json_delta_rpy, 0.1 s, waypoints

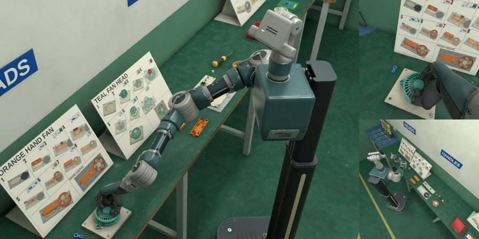R 658 211 45, 25 41 -88, 85 -53 -1, 15, tips 17 26 107, 18 66 108, 7 45 63, -10 43 56, -22 42 51. Base. Camera 419 1184 1337, -2 -75 -66, -100 3 0

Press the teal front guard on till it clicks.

{"arm": {"position": {"x": 0.1, "y": -0.8, "z": -1.2}, "grip": 0.00, "thumb": {"thumb_x": -0.4, "thumb_y": 8.2, "thumb_z": -4.2}, "index": {"index_x": 1.8, "index_y": -10.8, "index_z": -4.7}, "middle": {"middle_x": 0.0, "middle_y": -0.8, "middle_z": -0.3}, "ring": {"ring_x": -0.1, "ring_y": 0.2, "ring_z": -0.1}, "little": {"little_x": 0.9, "little_y": -0.9, "little_z": 1.5}}}
